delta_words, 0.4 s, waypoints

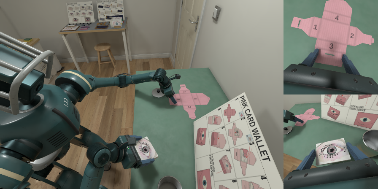R -20 567 248, 68 65 34, 45 0 -89, 99. L 175 655 628, 47 88 -1, -2 0 -100, 76. Base. Camera 680, -4 70 71, 100 6 0

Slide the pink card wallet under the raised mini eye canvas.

R right 0 tipaway 0 close 5 L right 3 down 1 tipaway 0 close 58 B500500500
